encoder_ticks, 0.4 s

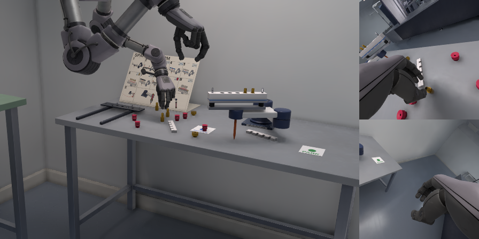R joints 13 16 128 15 -102 11, 480 -320 408, 1 0 -100, 100 -1 1, 32, tips 15 23 124, 23 71 125, 5 71 125, -11 40 66, -27 37 59. L joints -32 32 106 64 -50 -64, 240 336 81, 0 0 -100, -57 82 0, 25, tips 15 -27 124, 22 -67 125, 5 -67 125, -11 -40 66, -27 -38 59. Torso joints 634. Base. Camera 691 -1491 564, -19 94 -28, 98 21 3
2200,2235,3499,2222,885,2169,32,15,23,124,23,71,125,5,71,125,-11,40,66,-27,37,59,1685,2415,3249,2771,1482,1318,25,15,-27,124,22,-67,125,5,-67,125,-11,-40,66,-27,-38,59,634,0,0,2048

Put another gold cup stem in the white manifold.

2200,2236,3499,2223,885,2169,32,15,23,124,23,70,125,5,71,125,-12,40,65,-27,38,59,1693,2405,3234,2770,1478,1305,24,15,-27,124,22,-67,125,5,-66,125,-11,-40,66,-27,-38,59,634,0,0,2048
